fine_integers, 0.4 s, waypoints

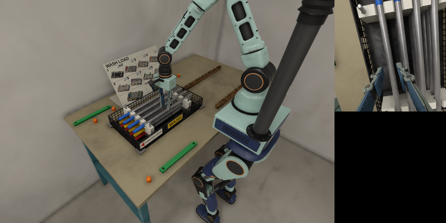R 391 177 125, 0 0 -100, 99 11 0, 34. Base. Camera -180 715 752, 55 -52 -65, -70 -71 -1
39117,17695,12538,21009,23353,30,3429,0,0,0

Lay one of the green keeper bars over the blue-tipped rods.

36047,19402,13623,15367,27380,-30,4149,0,7,0
